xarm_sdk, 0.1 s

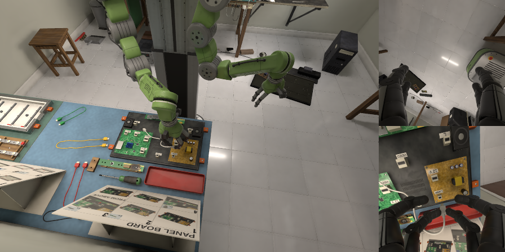R 446 90 122, 6 8 -100, 21 97 9, 44, tips 18 -30 130, 18 30 131, -18 14 146, -18 -9 143. L 126 524 141, -17 20 -96, 34 -90 -25, 126, tips 18 74 147, 18 -74 147, -18 -74 147, -18 74 147. Base. Camera 809 203 825, -55 -7 -83, -14 99 1
right.set_servo_cartesian([446.5, 90.1, 122.2, 174.9, 2.4, 167.9])
right.set_gripper_position(297)
right.move_thumb(18.4, -30.1, 130.4)
right.move_index(18.4, 30.0, 130.8)
right.move_middle(-18.4, 14.4, 145.8)
right.move_ring(-18.4, -8.8, 142.8)
left.set_servo_cartesian([126.2, 524.0, 140.6, -165.5, 5.0, 22.2])
left.set_gripper_position(850)
left.move_thumb(18.4, 74.0, 146.6)
left.move_index(18.4, -74.1, 146.5)
left.move_middle(-18.4, -74.1, 146.5)
left.move_ring(-18.4, 74.1, 146.5)
base.move(0.0, 0.0, 0.0)

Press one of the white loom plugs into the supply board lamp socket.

right.set_servo_cartesian([452.4, 84.7, 95.9, 173.8, 13.1, 173.7])
right.set_gripper_position(296)
right.move_index(18.4, 29.6, 130.2)
right.move_middle(-18.4, -4.5, 136.9)
right.move_ring(-18.4, 7.7, 134.4)
left.set_servo_cartesian([126.2, 524.3, 140.4, -165.4, 5.0, 22.2])
base.move(0.0, -0.2, 0.0)
